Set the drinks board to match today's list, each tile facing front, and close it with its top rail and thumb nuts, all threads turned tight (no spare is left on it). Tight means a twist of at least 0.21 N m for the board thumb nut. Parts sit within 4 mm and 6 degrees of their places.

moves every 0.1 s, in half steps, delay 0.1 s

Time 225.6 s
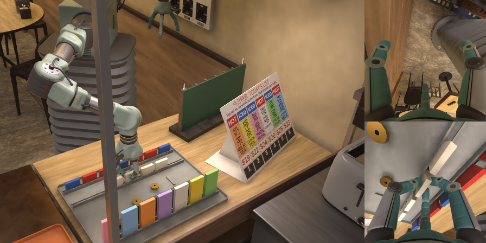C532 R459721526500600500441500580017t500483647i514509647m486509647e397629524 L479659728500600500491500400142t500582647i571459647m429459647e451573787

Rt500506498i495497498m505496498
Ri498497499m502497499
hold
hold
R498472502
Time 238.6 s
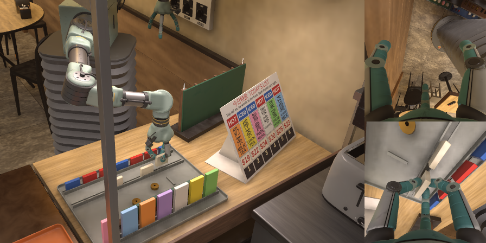C532 R486713546500600500441500581013t500483646i511508645m488508645e421636525 L479659728500600500491500400142t500582647i571459647m429459647e451573787

R525382584499496496500
R531384599499494496500e559474513
R534386604499494496500
R534386606499492494500
R533386608499492494500t500505498i500496499m500497500
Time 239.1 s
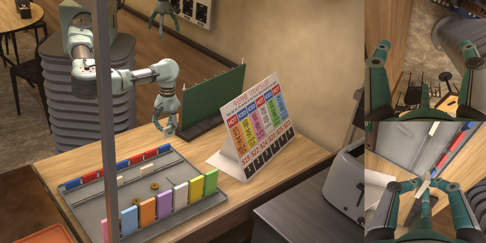C532 R492692562503600500439502579013t500484646i511508645m488508645e427631527 L479659728500600500491500400142t500582647i571459647m429459647e451573787

R533384608499490494500
R533386608499490494500
R533386608499490494500
R535388610499490492500
R537392612499490494500
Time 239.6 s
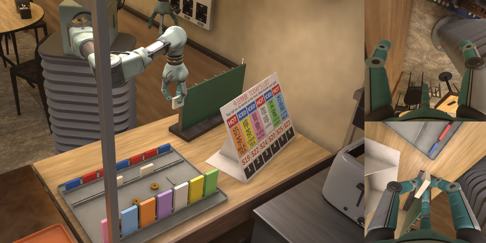C532 R498672580507600499434505575013t500483646i511507645m488508645e444624532 L479660728500600500491500400142t500582647i571459647m429459647e451573787

R538398617499492494500
R539410623501492494500
R540430627501494494500
R534478614m499496499
R528526592
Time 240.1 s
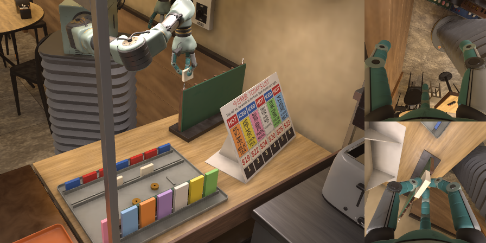C532 R507654602511599499431508572013t500483646i511507645m488508645e463614546 L479660729500600500491500400142t500582647i571459647m429459647e451573787

R518558558500498498500
R509564530t500505498i497497498m502498498
R502546511
hold
hold
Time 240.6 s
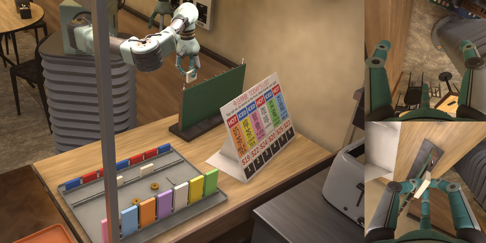C532 R511662614512599499430509570013t500483646i511508645m488508644e472618554 L479660729500600500491500400142t500582647i571459647m429459647e451573787

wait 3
R498498500
hold
R496500497
hold
hold
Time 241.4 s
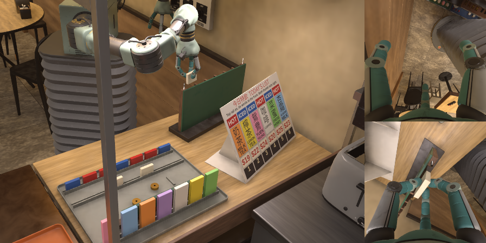C532 R511663614512599499430509570013t500483646i511508645m489508644e472619554 L479660729500600500491500400142t500582647i571459647m429459647e451573787

hold
R496502499494500497500
R494510499493500493500
R492518499493500493500
R492526499
R495522495
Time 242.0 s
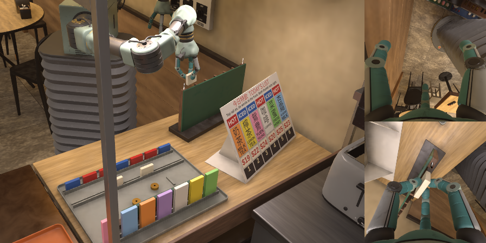C532 R511665614515599497430513570013t500483646i511508645m489508644e472619554 L479660729500600500491500400142t500582647i571459647m429459647e451573787

R495516493498500500500
R496508491
R496504491
R497504493498502502500
R500510498497502504500
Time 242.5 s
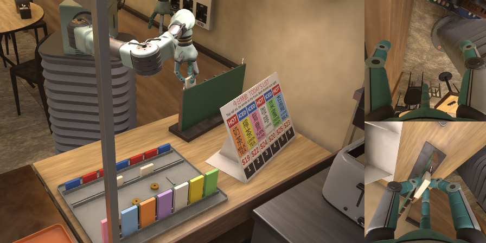C532 R510668613515599496430514570013t500483646i511508645m489508644e471621553 L479660729500600500491500400142t500582647i571459647m429459647e451573787

R504520501494502509500
R506528503494500511500
R504524503494500511500
hold
hold
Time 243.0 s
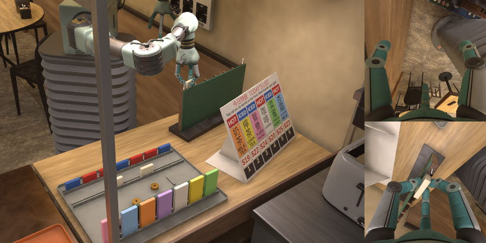C532 R511672613510599493430512570012t500483646i510508645m489508644e473622555 L479660729500600500491500400142t500582647i571459647m429459647e451573787

hold
hold
Rt500504499i499498499m501498500
Rt500501500i500499500m500499500
Rt500499500i501500500m499500500
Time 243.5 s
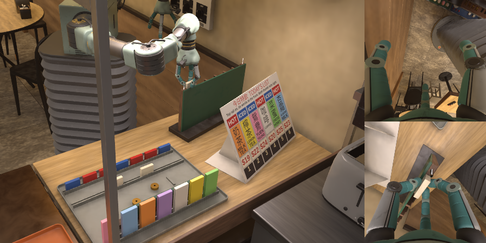C532 R511673613509599492430512570013t500483647i510508645m489508644e474622556 L479660729500600500491500400142t500582647i571459647m429459647e451573787

Rt500498500i502501500m498501500
Rt500497499i503502500m497502500
Rt500497499i503502500m497502500
Ri504502500
Ri504501501m497501501
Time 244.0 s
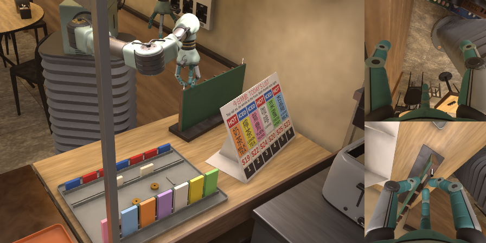C532 R511673613509599492430512570020t500479646i513510645m486509644e474622556 L479660729500600500491500400142t500582647i571459647m429459647e451573787

R498494500t500499500i505501501m496501501
R498472500m496501502
R499444496t500498501i504501501m496501502
R499412486
R499394469i502501501m498501501
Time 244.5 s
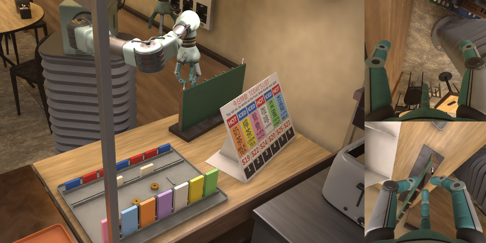C532 R511668613509599492430512570028t500477647i519511646m481511646e474620556 L479660729500600500491500400142t500582647i571459647m429459647e451573787

R502402435500502498500t500499500
R502424401t500498500i502501500m498501500
R505458373498504498500
R506486357498506500500i502501500m498501500
R506512353496506497500
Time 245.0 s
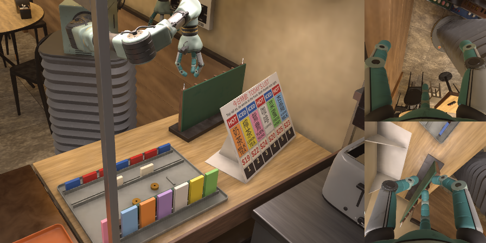C532 R512654598510599492431513571033t500475647i521512646m479512647e466610549 L479660729500600500491500400142t500582647i571459647m429459647e451573787

R506528355496508497500t500499500i501501500
R505544359496506497500m499501500
R507552363496508497500
R506560365496508497500
R506564367496508497500
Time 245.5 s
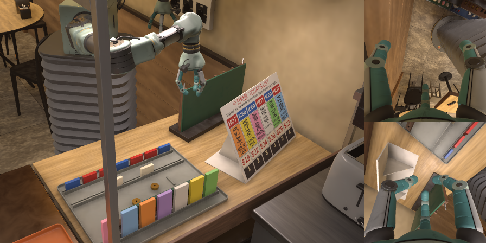C532 R514661570510599490434515574036t500474647i522513647m478513647e451613538 L479660728500600500491500400142t500582647i571459647m429459647e451573787

R506566367494508497500
R506568367494508497500
R506568369494508497500
R504568369496508497500
R506568369496508497500
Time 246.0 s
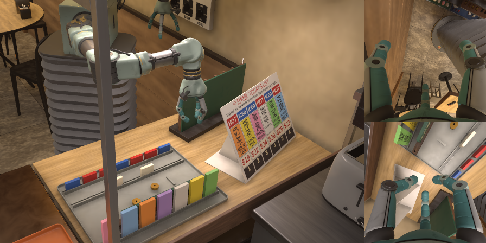C532 R515674545511599487438517577036t500474647i522513647m477513647e442621532 L479659728500600500491500400142t500582647i571459647m429459647e451573787

R504568369496506497500
R506568369496506497500
R505566371
R504564377496504497500
R505558385
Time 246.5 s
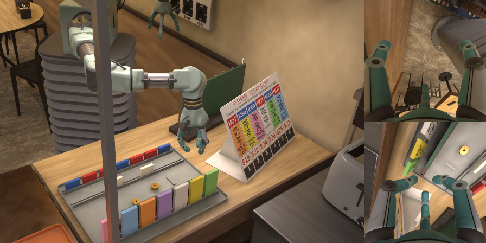C532 R516686522511598485441518579036t500474647i522513647m477513647e439627530 L479659728500600500491500400142t500582647i571459647m429459647e451573787

R503548405
R501536427
R500522457
hold
hold
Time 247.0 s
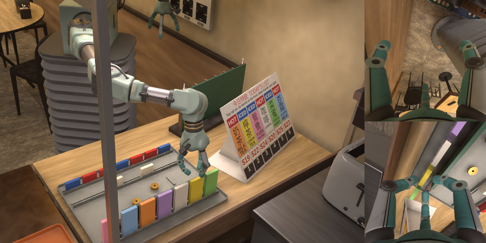C532 R517696503512598484442520579036t500474647i522513647m477513647e442631532 L479659728500600500491500400142t500582647i571459647m429459647e451573787

R498498500
hold
hold
R500508502
R499520504
R499532504
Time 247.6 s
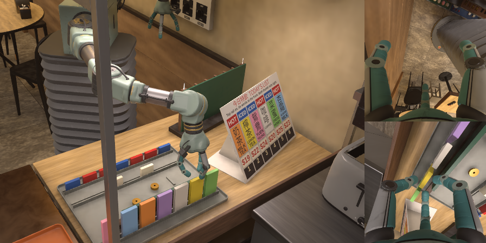C532 R517697503512598484442520579036t500474647i522513647m477513647e442631532 L479659728500600500491500400142t500582647i571459647m429459647e451573787

R497536504500502500500
R497534504
R497532504
hold
R497510504
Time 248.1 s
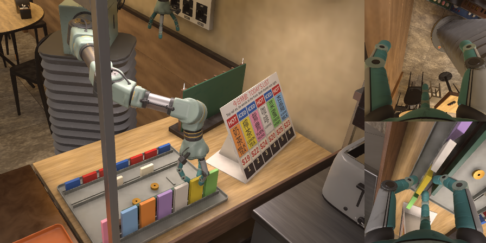C532 R517704503511598484443520580036t500474647i522513647m477513647e443634532 L479659728500600500491500400142t500582647i571459647m429459647e451573787

hold
Rt500505500i496498500m504497500
Rt500513500i490494500m511494500
Ri490494500m511494500
Rt500503498i496498498m504498498
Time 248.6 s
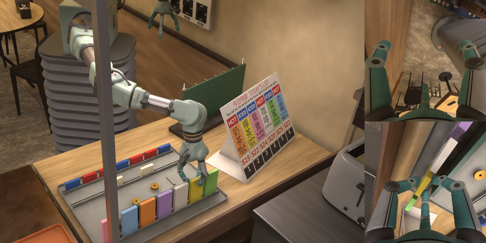C532 R517705503512598484443520580023t500482647i517510647m483510647e443635533 L479659728500600500491500400142t500582647i571459647m429459647e451573787

Rt500505497i494496497m507496496
hold
Rt500506498i495496498m505496498
hold
hold
hold
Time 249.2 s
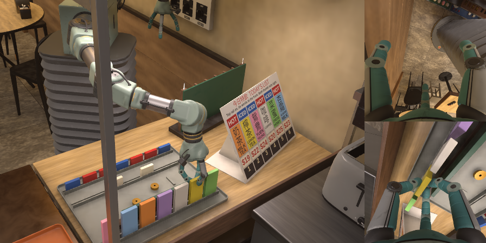C532 R517705503511598484443520580013t500483646i511508645m489508645e443635533 L479659728500600500491500400142t500582647i571459647m429459647e451573787

hold
R499494504
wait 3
R497472504
R497446504
R497410504
R497386504
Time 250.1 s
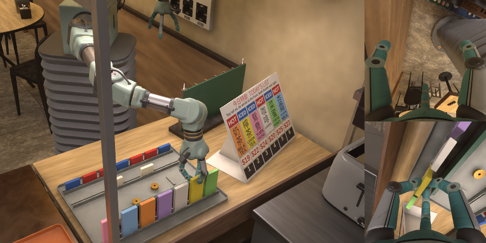C532 R517704503511598484443520580013t500483646i511508645m490508645e443634532 L479660728500600500491500400142t500582647i571459647m429459647e451573787

R497366504
R497356506
R497350516500498498500
R496352532
R493364560502498498500
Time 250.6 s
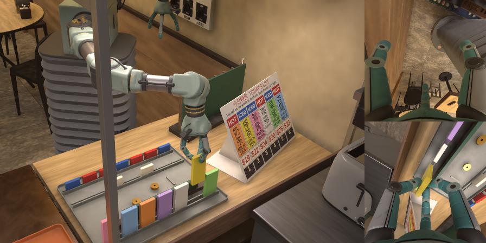C532 R517679504512598484443520580012t500484646i511508645m490508645e441624531 L479659728500600500491500400142t500582647i571459647m429459647e451573787

R493380586502496500500
R492406612502496500500
R493432631502496500500
R492454643502496500500
R491468649502496500500e511482508
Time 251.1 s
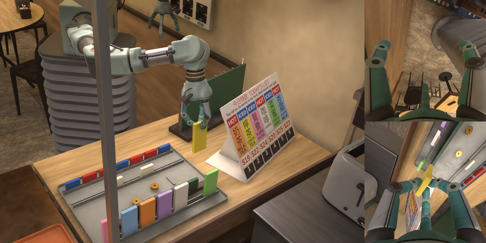C532 R517658519513598485441520578012t500484646i511508645m490508645e440615531 L479659728500600500491500400142t500582647i571459647m429459647e451573787

R495476652502494498500e526480515
R499480652
R505482653504494499500
R509480652504494499500
R515480651504494499500
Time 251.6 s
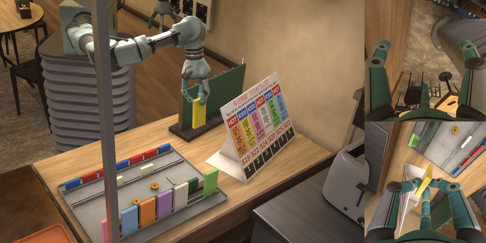C532 R517653548515598486439520577012t500484646i511508645m490508645e443612534 L479660728500600500491500400142t500582647i571459647m429459647e451573787

R522482650504494499500
R530482650504494499500
R534482648502494498500
R541480646502494498500
R545480644502494498500
